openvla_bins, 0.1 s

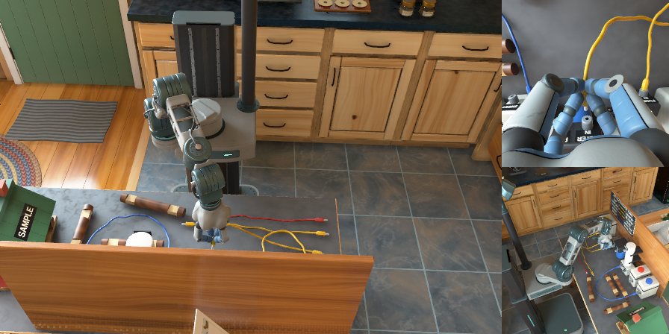R -110 204 1507, 0 66 75, 64 57 -51, 8, tips 0 -12 158, 10 0 158, 0 15 155, -16 0 155. Base. Camera 1401, 1 -68 -73

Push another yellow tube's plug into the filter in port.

128 129 128 130 127 128 0 128 128 128 128 128 128 128 128 128 128 128 128 128 128 128
